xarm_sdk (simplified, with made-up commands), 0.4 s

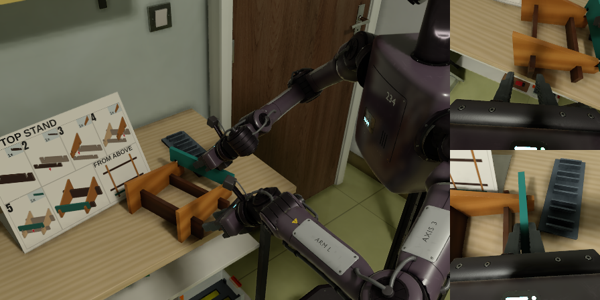R 514 -281 90, 53 -50 -68, -69 -73 -1, 12. L 504 -18 107, 56 -50 -65, -67 -74 0, 36. Base. Camera 587 757 904, -12 -80 -59, -99 14 0
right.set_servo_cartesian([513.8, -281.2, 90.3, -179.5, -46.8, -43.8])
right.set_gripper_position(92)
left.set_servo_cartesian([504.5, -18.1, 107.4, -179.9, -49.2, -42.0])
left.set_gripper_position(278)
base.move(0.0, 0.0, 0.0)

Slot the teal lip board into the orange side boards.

right.set_servo_cartesian([514.2, -281.6, 80.3, -179.8, -47.1, -43.5])
right.set_gripper_position(1)
left.set_servo_cartesian([504.3, -17.8, 107.4, -179.9, -49.2, -42.0])
